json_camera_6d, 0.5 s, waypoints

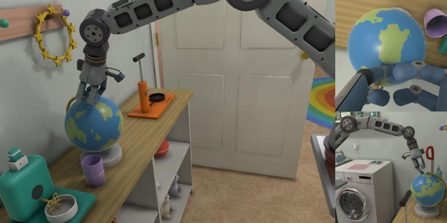R -239 -35 843, -22 73 64, -23 60 -77, 0, tips 0 0 147, 18 11 108, -18 11 108, -18 -11 108. Camera 562, -7 -90 -43
{"arm": {"position": [-0.239, -0.035, 0.843], "rotation": [0.948, 0.316, -0.030, -0.225, 0.603, -0.765], "gripper": 0.000, "thumb": [0.000, 0.000, 0.147], "index": [0.018, 0.011, 0.108], "middle": [-0.018, 0.011, 0.108], "ring": [-0.018, -0.011, 0.108]}}

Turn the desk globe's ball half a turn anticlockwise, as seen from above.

{"arm": {"position": [-0.221, -0.047, 0.864], "rotation": [0.931, 0.356, -0.077, -0.241, 0.442, -0.864], "gripper": 0.000, "thumb": [0.000, -0.001, 0.147], "index": [0.018, 0.012, 0.109], "middle": [-0.018, 0.011, 0.108], "ring": [-0.018, -0.011, 0.108]}}
